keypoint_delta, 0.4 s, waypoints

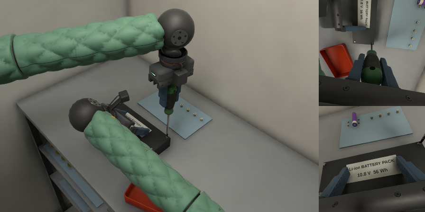R -59 642 634, 53 65 54, 72 0 -70, 100. L 45 500 587, 0 100 0, 80 0 60, 32. Base. Camera 698, 2 67 74, 100 -4 0

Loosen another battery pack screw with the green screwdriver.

R501504500498501499498501499 L503499501478501464521501535 B500500500
